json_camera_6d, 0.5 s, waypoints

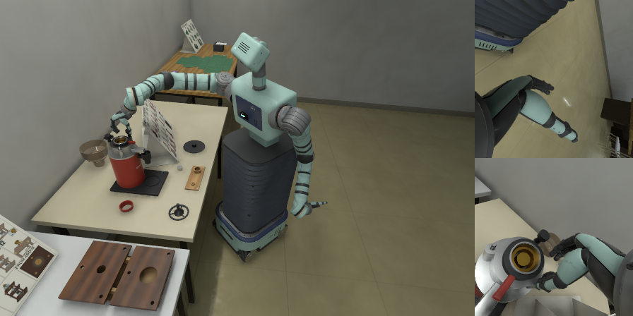R -524 -120 1142, -4 78 62, -98 -14 11, 48, tips 11 3 105, 17 64 105, 3 64 105. L 474 258 1415, 98 -15 16, 12 -28 -95, 81, tips 13 10 103, 18 -89 104, 3 -90 105. Base. Camera 1633, 5 -78 -62
{"right": {"position": [-0.524, -0.120, 1.142], "rotation": [-0.179, 0.603, -0.778, -0.983, -0.144, 0.114], "gripper": 0.048, "thumb": [0.011, 0.003, 0.105], "index": [0.017, 0.064, 0.105], "middle": [0.003, 0.064, 0.105]}, "left": {"position": [0.474, 0.258, 1.415], "rotation": [-0.187, -0.948, 0.257, 0.118, -0.281, -0.953], "gripper": 0.081, "thumb": [0.013, 0.010, 0.103], "index": [0.018, -0.089, 0.104], "middle": [0.003, -0.090, 0.105]}, "base": [0.000, 0.000, 0.000]}

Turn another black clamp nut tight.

{"right": {"position": [-0.529, -0.133, 1.161], "rotation": [-0.176, 0.603, -0.778, -0.983, -0.147, 0.108], "gripper": 0.029, "thumb": [0.018, 0.022, 0.103], "index": [0.017, 0.064, 0.105], "middle": [0.003, 0.065, 0.105]}, "left": {"position": [0.473, 0.256, 1.415], "rotation": [-0.182, -0.950, 0.253, 0.118, -0.277, -0.954], "gripper": 0.081, "thumb": [0.013, 0.010, 0.103], "index": [0.018, -0.089, 0.104], "middle": [0.003, -0.090, 0.105]}, "base": [0.001, 0.000, 0.000]}
